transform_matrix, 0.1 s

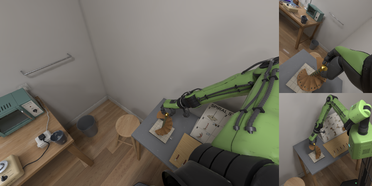R 397 -394 243, 0 -4 -100, 89 46 -2, 21, tips 15 29 124, 24 66 125, 6 65 126, -10 40 66. Base. Head -29 46. Camera 121 -39 860, 61 -33 -72, -48 -88 0
matrix: -0.465 0.885 -0.002 0.397 0.885 0.464 -0.037 -0.394 -0.032 -0.019 -0.999 0.243; gripper: 0.021; thumb: 0.015 0.029 0.124; index: 0.024 0.066 0.125; middle: 0.006 0.065 0.126; ring: -0.010 0.040 0.066
base: 0.000 0.000 0.000
head: -0.499 0.801

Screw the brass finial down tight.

matrix: -0.465 0.885 -0.002 0.396 0.885 0.464 -0.037 -0.394 -0.032 -0.019 -0.999 0.243; gripper: 0.003; thumb: 0.017 0.053 0.115; index: 0.022 0.053 0.121; middle: 0.005 0.051 0.120; ring: -0.010 0.040 0.063
